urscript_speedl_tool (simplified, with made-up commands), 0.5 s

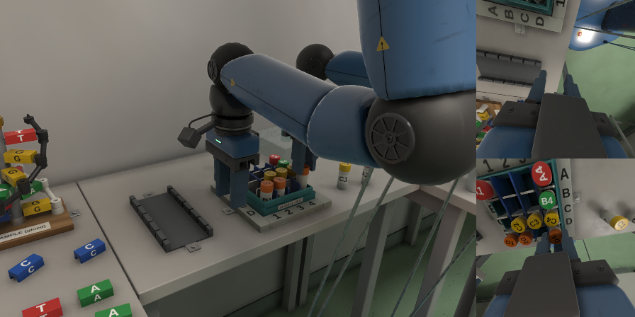R 155 359 746, 0 100 0, 84 0 55, 26. L -4 338 578, 0 100 0, 55 0 -84, 38. Base. Camera 452, 1 42 91, 100 -3 0

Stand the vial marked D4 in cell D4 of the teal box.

right: speedl(in_tool([-0.001, -0.001, 0.026, 0.00, 0.00, 0.00]), a=5)
right: rq_move(153)
left: speedl(in_tool([0.000, 0.000, 0.000, 0.00, 0.00, 0.00]), a=5)
left: rq_move(153)
set_base([0.000, 0.000, 0.000])
